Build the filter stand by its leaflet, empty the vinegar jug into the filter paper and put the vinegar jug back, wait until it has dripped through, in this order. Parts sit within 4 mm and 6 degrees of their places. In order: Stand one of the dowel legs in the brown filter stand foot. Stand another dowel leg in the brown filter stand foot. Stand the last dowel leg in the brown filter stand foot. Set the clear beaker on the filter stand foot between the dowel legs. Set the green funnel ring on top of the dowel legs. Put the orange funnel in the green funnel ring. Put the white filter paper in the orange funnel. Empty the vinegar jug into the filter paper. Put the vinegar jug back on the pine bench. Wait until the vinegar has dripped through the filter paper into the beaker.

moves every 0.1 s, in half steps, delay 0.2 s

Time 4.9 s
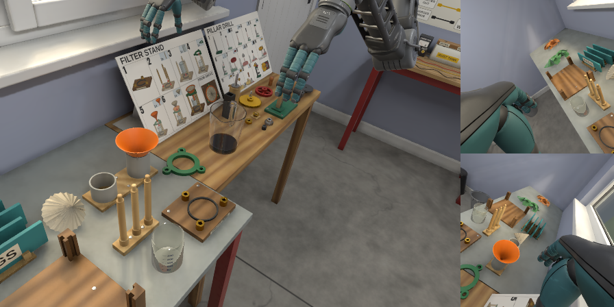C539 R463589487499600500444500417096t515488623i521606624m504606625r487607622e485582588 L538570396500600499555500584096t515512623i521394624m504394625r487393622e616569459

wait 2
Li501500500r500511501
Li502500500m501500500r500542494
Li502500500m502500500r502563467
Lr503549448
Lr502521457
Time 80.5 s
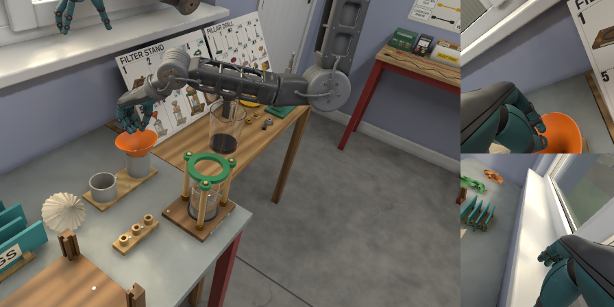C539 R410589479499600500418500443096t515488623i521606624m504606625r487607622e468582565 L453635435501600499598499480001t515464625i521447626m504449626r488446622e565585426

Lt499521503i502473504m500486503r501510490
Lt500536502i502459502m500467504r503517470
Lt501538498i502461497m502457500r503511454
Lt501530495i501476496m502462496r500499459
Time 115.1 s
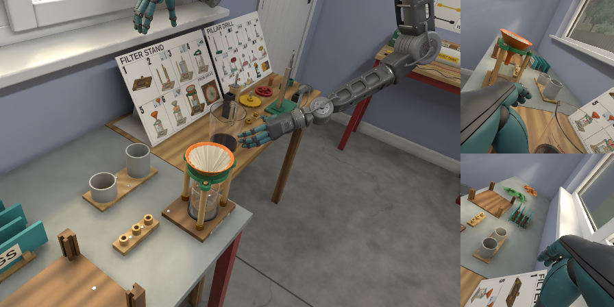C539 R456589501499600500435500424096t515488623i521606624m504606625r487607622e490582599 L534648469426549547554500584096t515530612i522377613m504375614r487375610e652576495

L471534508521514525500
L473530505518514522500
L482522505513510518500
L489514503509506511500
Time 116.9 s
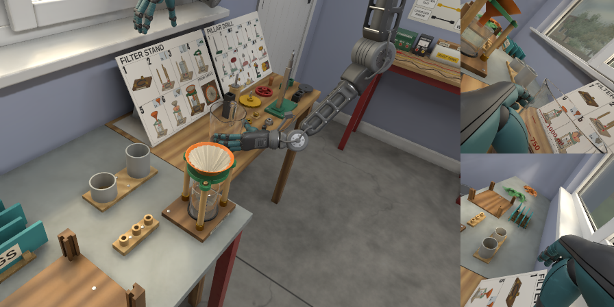C539 R456589501499600500435500424096t515488623i521606624m504606625r487607622e490582599 L519658478428517567568499573096t515527614i521382616m504381618r488381614e621586496

Lt500495503i500505503m500503501r500506504
Lt500493503i500507503m500504501
Lt500488505i500509503m500505501
Lt501489504i500508502m500504501
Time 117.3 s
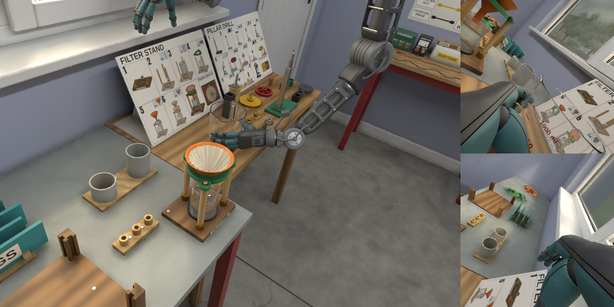C539 R456589501499600500435500424096t515488623i521606624m504606625r487607622e490582599 L518658480428517567568499573096t515524616i521383617m504383618r488385617e620587496

Lt501489504i500507503m500504502r500502501
Lt500490503i500507503m500503502
Lt500490503i500508504m500503502r500503501
Lt500489503i500510504m500504502r500503502
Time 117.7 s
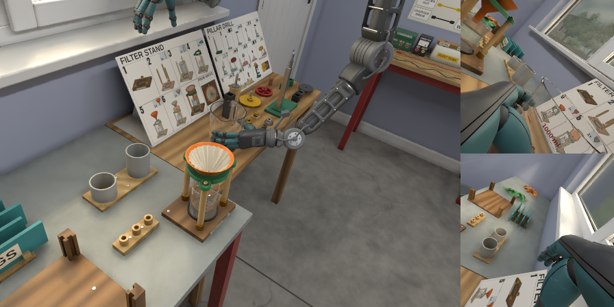C539 R456589501499600500435500424096t515488623i521606624m504606625r487607622e490582599 L518658480428517567568499573096t515516620i521389619m504388620r488388619e620587496

Lt500488503i500511505m500504502r500503502
Li500513505m500503502r500503502
Lt500487503
L499494501
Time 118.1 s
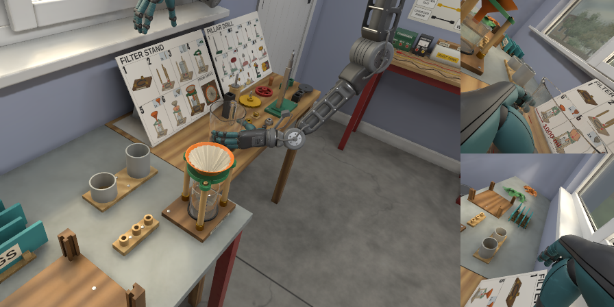C539 R456589501499600500435500424096t515488623i521606624m504606625r487607622e490582599 L518658480428517567568499573096t515515621i521388620m504392622r488391621e620587496

L499486501
L500474500
L500466497
L500468500t503488503i499514505
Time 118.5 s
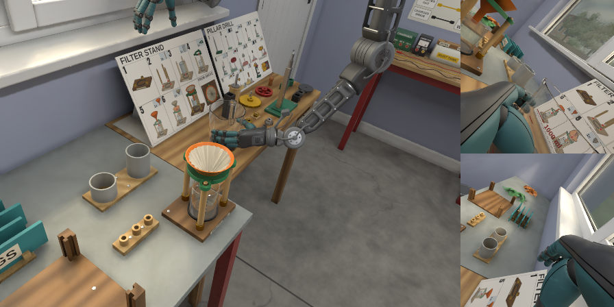C539 R456589501499600500435500424096t515488623i521606624m504606625r487607622e490582599 L518657480428518568568499573096t514515621i521388620m504393623r488393622e622586497

L500478500
L499488499
hold
L500498500
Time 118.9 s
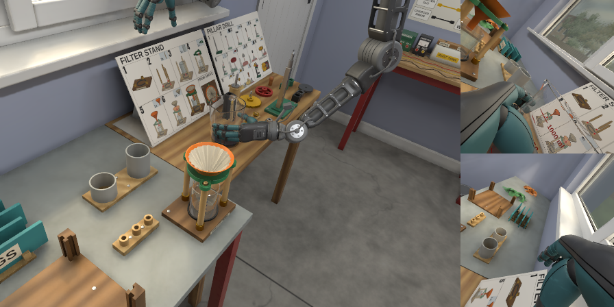C539 R456589501499600500435500424096t515488623i521606624m504606625r487607622e490582599 L518651480428518567568499573096t513515621i521388620m504393623r488393622e627585497

Lt504488502
L499498499
L494492492503496500500
L489484482507492501500
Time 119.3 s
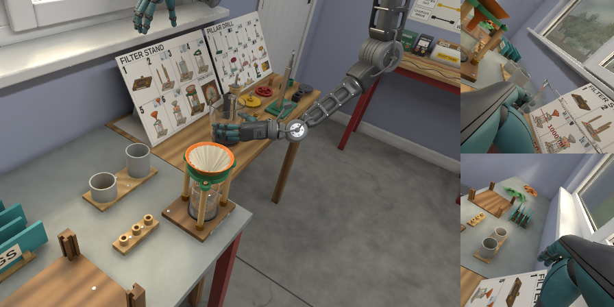C539 R456589501499600500435500424096t515488623i521606624m504606625r487607622e490582599 L518650480428518567568499573096t514515621i521387620m504393623r488393622e628585497

L480472468511484502500
L469460454514476505500e492504517
L460450446519472506500e487504520
L458446442520470508500t501489502
